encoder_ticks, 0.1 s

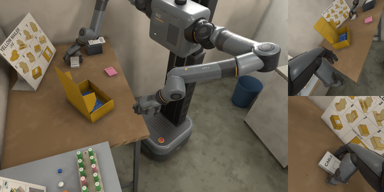R joints 36 101 -90 109 4 -25 116, 461 -497 815, 2 0 -100, 91 -42 1, 73, tips 17 2 123, 28 91 125, 6 92 124, -13 40 67. L joints 48 102 -59 133 102 -36 -16, 469 242 976, 0 0 -100, -58 82 0, 60, tips 17 -9 123, 27 -84 124, 6 -85 124, -13 -41 67. Torso joints 673. Base. Camera 928 679 1743, -49 -49 -72, -75 66 5
2455,3198,1024,3284,2098,1761,3369,73,17,2,123,28,91,125,6,92,124,-13,40,67,2589,3208,1382,3562,3209,1639,1871,60,17,-9,123,27,-84,124,6,-85,124,-13,-41,67,673,0,0,2048

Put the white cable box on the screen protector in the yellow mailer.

2452,3195,1025,3280,2089,1761,3378,70,17,5,123,28,89,125,6,89,124,-13,40,67,2590,3206,1382,3562,3207,1637,1874,59,17,-9,123,27,-84,124,6,-85,124,-13,-41,67,673,0,0,2048
